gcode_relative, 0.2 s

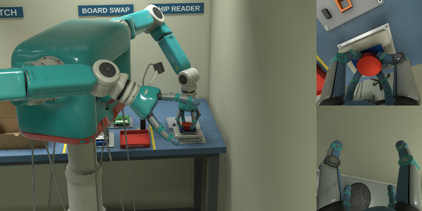R 425 -330 475, 84 22 -50, 6 -94 -32, 126, tips 0 -73 123, 72 0 123, 0 72 123, -72 0 123. L 246 535 62, 0 0 -100, 73 69 0, 45, tips 0 29 123, 29 0 123, 0 -29 122, -29 0 123. Base. Camera 704 -1465 993, -26 89 -38, 96 28 -1

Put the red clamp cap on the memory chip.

T2 G91 G1 X0.2 Y0.8 Z-0.1 A0.0 B0.0 C-22.6 S30.2
